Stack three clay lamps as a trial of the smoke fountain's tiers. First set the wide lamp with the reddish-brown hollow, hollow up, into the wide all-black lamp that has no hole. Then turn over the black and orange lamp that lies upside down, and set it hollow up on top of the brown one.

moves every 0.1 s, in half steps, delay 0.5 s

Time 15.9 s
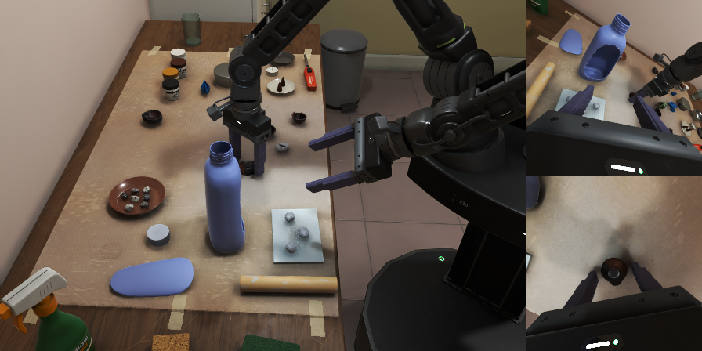C541 R490693482500600500429500570068e552567481 L522653432423557528509466594081e638561395

hold
hold
hold
hold
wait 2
R503488501 L498498505500502504500
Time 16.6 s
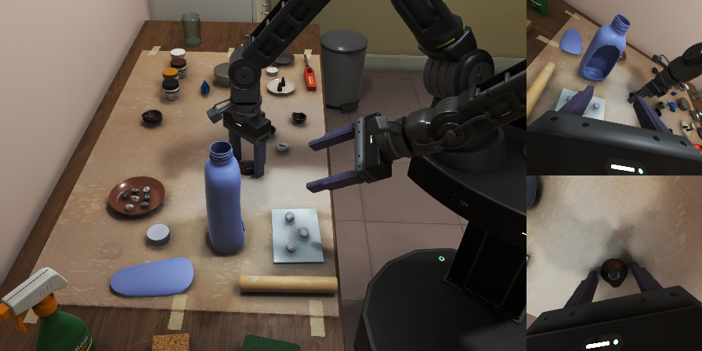C541 R490695482500600500429500570063e551567481 L522653432423557528509466594081e638561395

R503468501 L493498517500506509500
R503440501 L483498530498510514500
R503414501 L474496543497514521500
R497398504500498500500 L470496552500518527497
R492394511 L470496557500520529500
R485396516 L468494558499520529500
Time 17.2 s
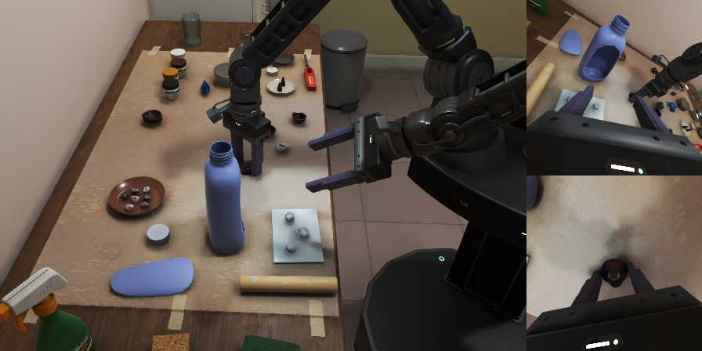C541 R490694482500600500429500570052e551567481 L522653433422556529510466594081e638561395

R481400520501498497500 L468494558499522529500
R482416522 L468496558499522529500
R484440517 L470496557499520529500e451546517
R490464511 L472496558499520529500e454548520
R498484505 L472494558500520529500e454554515
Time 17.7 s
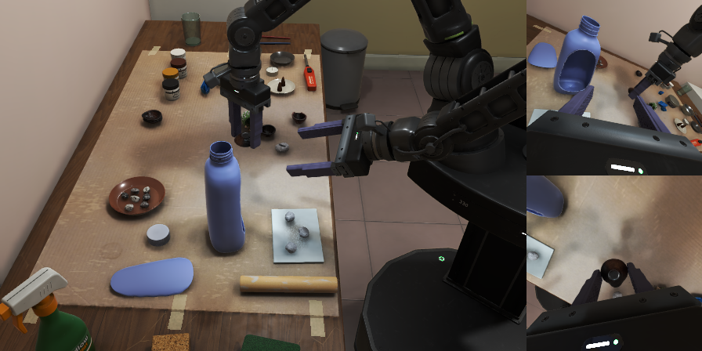C541 R489671483499600500428500570052e563560487 L514652445417540540530471591080e628566398

L471494556500520527500
L472496553498518528500
L477496544498516523500
L485496534499512516500
L493496519501506511500
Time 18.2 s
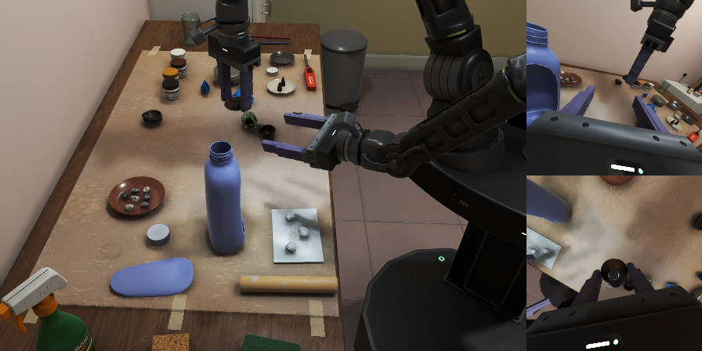C541 R484652487501600500428500569052e565559489 L505651461419518556554485583078e615578401

L499498507
hold
L502498499500500500500
hold
hold
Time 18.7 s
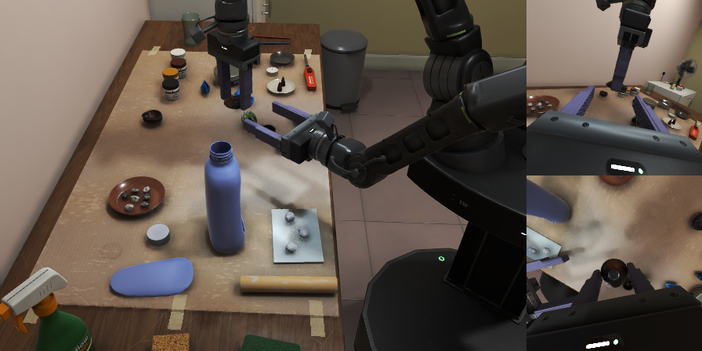C541 R484652487501600500428500569052e565559489 L497651475427502568568499573078e606592405

L494498512500500500497
L483498526
L468498540
L457500545
L458500542
L464498535
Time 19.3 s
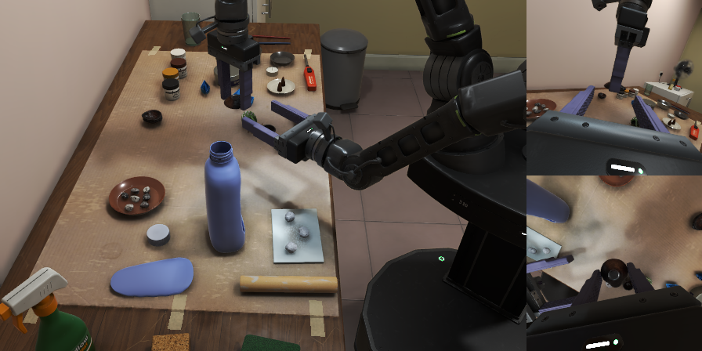C541 R484652487501600500428500569052e565559489 L497651476428500569569500572078e605594405

L474498528
L481498520
L492498511
hold
L503496501
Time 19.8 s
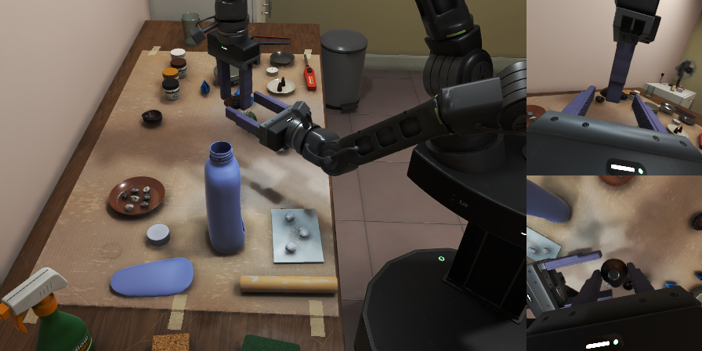C541 R484652488501600500428500569052e565559489 L486651486428500569569500572075e601602412

L503496501500500500476
hold
hold
hold
hold
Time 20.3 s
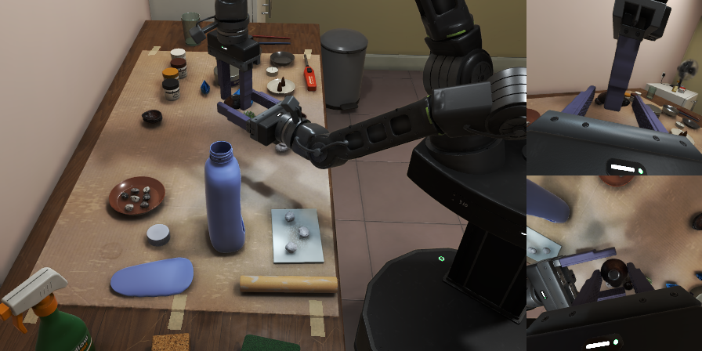C541 R484652487501600500428500569052e565559489 L483651490428500569569500572075e600607416

hold
hold
hold
R502498499499500503517 L503498501500500500493
L503498501500500500504
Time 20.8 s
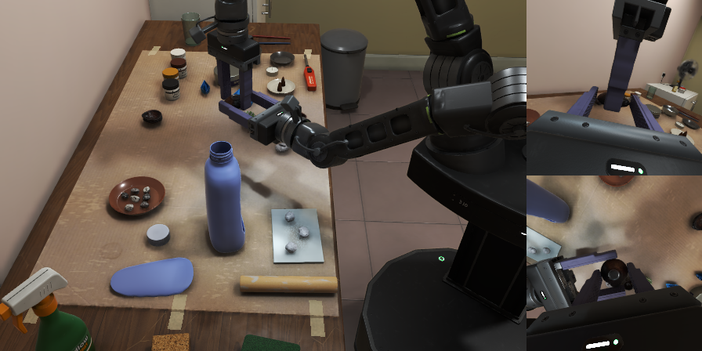C541 R484652487501600500428500569052e565559489 L483651490428500569569500572065e600607417

L504498500
hold
hold
hold
R504494500
R504480500
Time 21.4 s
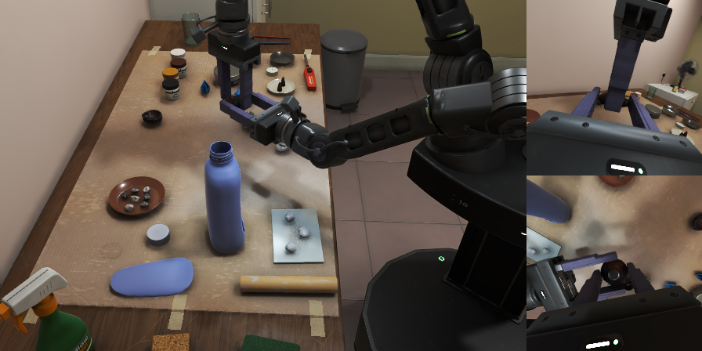C541 R484652488500600500428500569055e566559490 L482651490428500569569500572057e600607417

R503462501
R503440501
R503428501498500501500 L503498501497500504500
R502448499489500510500 L503498501481500520500
R502478499480500518500 L502498499459500540500
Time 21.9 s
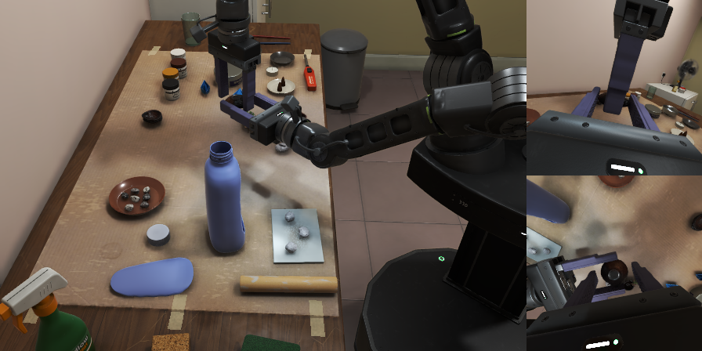C541 R484651487500600500428500569069e566559490 L483651490428500569569500572057e600607416

R504492503475500523500 L503498501440500555500
R504492500475500523500 L503496501428500568500
R504490498475500523500 L502498499422500573500
R502490499475500523500 L504498498422500573500e507496543
R503490501475500523500 L504498500423498575500
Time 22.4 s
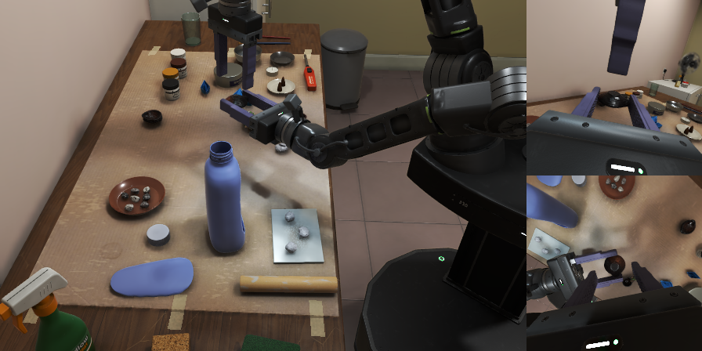C541 R484638487494600494428500569069e571558493 L482651490428500569568515572057e600607417

R503490501477500522500 L503498501423498575500
R504492500484500517500 L502498499422500573500
R504494498489500510500 L502496499422500573500
L502498499423500575500
L502500499421500576500
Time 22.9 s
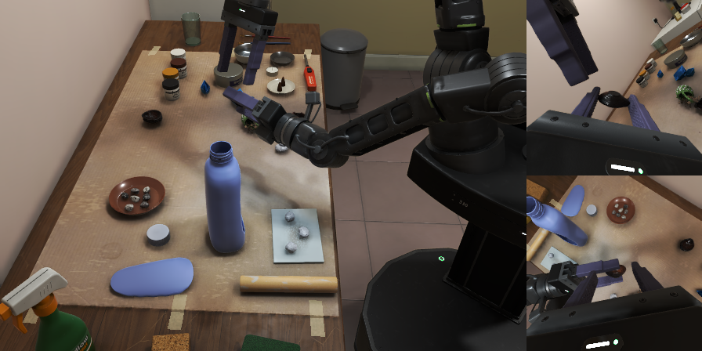C541 R484636487473592472428500569069e585556503 L483651490428500570531589532057e601605425

L502498499423498575500
L502498499423500575500
L502500499422500573500
L503496501427500570500
L503498501455500544500
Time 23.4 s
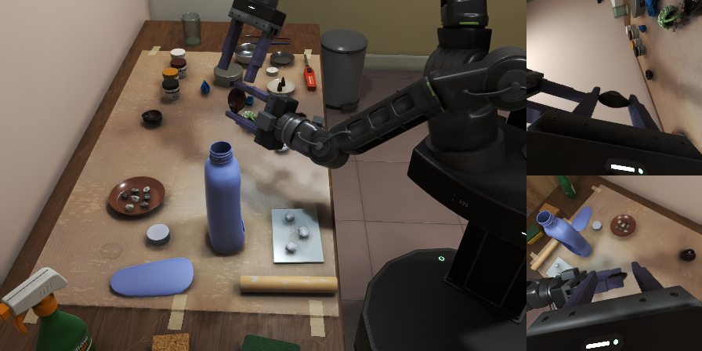C541 R484635488464585462428500569069e592558508 L483651490428500570463584461057e604606435

hold
hold
hold
hold
R503518501
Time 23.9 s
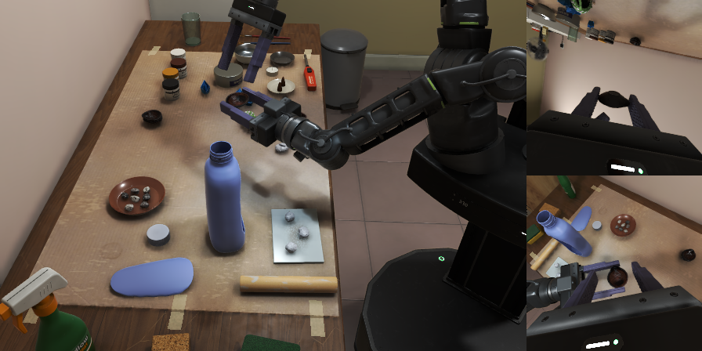C541 R484635488464585462428500569069e592558508 L483651490428500569431509428057e606610444

R502540499
R502554499
R502558499
R502550499
R502534499
R504516500
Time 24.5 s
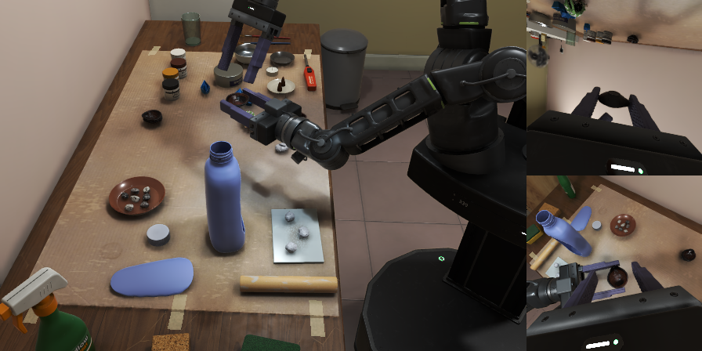C541 R484636488464585462428500569069e591558508 L483651490428500569431500428057e606610444

hold
hold
R502498499501500502478
hold
hold
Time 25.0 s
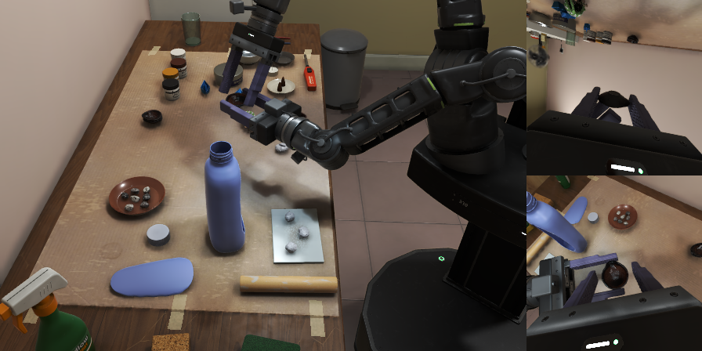C541 R484650487464585462428500569069e586558507 L483651490428500569431500428057e606610444

hold
hold
hold
R502496499
hold
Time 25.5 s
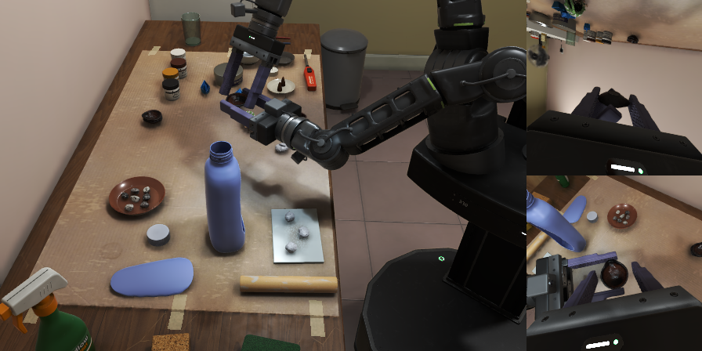C541 R484651488463585462428500569069e586558507 L483651490428500569431500428057e606610444

L504498498500500500515
hold
hold
hold
hold
hold
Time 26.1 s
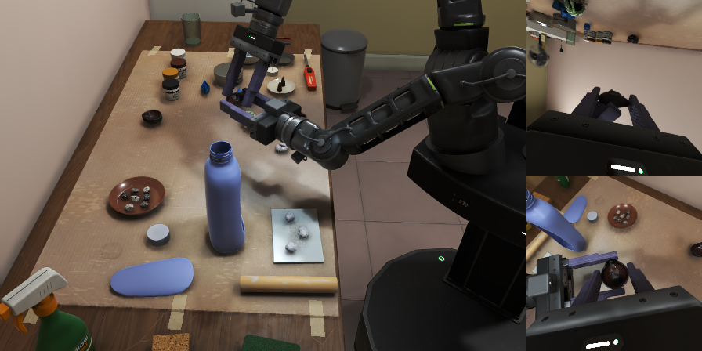C541 R484651488463585462428500569052e586558507 L483651490428500569431501428057e606610444

L504498498
L513498489
R501500502 L524498480
R487504511500504500500 L537498467
R468510522498508501500 L548498457
R448518536500512500500 L553498453e518466509
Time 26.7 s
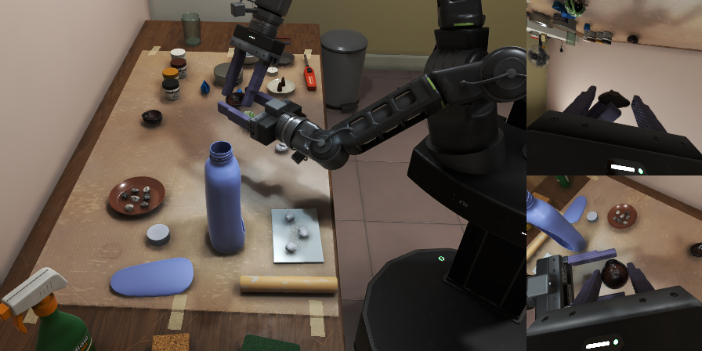C541 R484651488463585462428499569052e586558507 L483651490428500569431501428072e606610444

R434524547500516500500 L549498454
R422524555501518502500 L538498464
R417524558502520504500 L525498474
R418528559501520502500 L515498489
R420530560501520502500 L505498497
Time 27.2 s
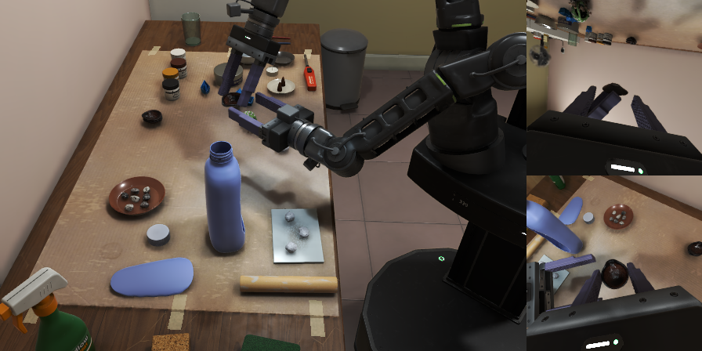C541 R481652490462585462430500571052e582558505 L490651483428500569431501428072e609603445

R420530560501520502500e416574487
R419530559501520502500
R419530559501520502500
R422530559499520503500
R427530560499520503500
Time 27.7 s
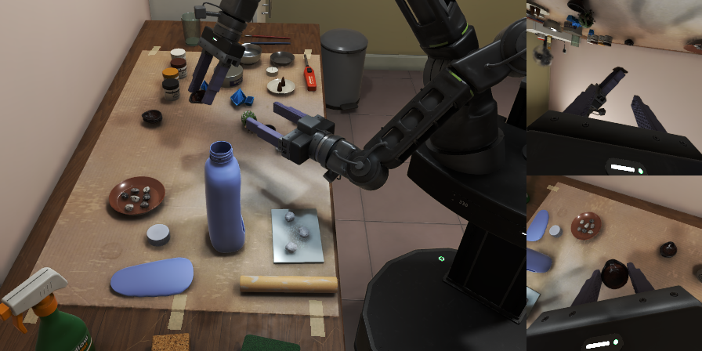C541 R462659503458585469441500581052e553566484 L499651475428500569431501428072e612598446

R433530554501520502500
R447526541501516502500
R465516530499510503500
R485506516499506503500
R498498505
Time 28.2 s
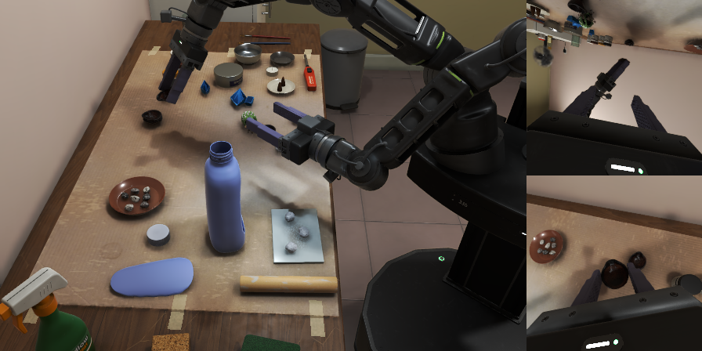C541 R437669521453585477457500590052e534588486 L499651475428500569431501428072e612598446

hold
hold
R504514500
R504530498
R504540498
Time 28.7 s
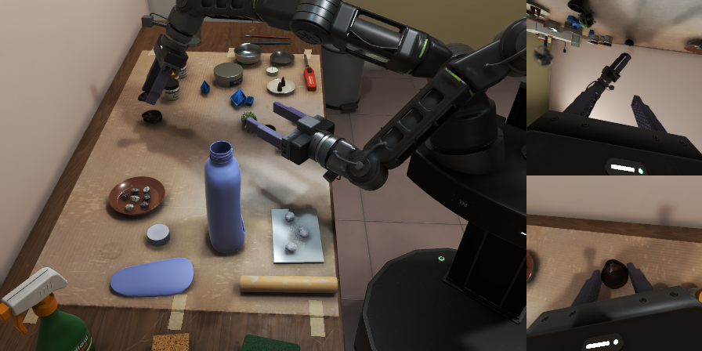C541 R424675531450585483468500595052e528605495 L499651475428500569431501428072e612598446

R504542498
R504536498
R504526500500500500517
R503510501
hold
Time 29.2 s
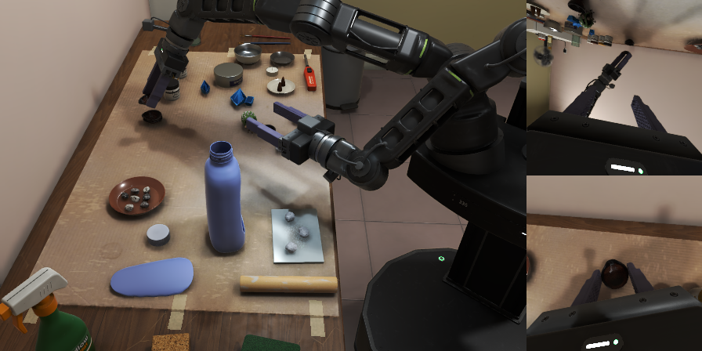C541 R424679531450585483468500595052e527606495 L499651475428500569431501428072e612598446

hold
hold
hold
hold
hold
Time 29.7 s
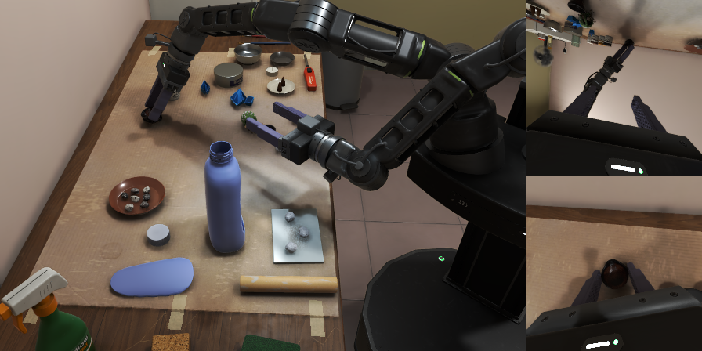C541 R424688531450585483468500595052e526610495 L499651475428500569431501428072e612598446

hold
R504478498e500498496
R506456499e505484491
R513434496e509462487
R527420492e515442480
R549424486
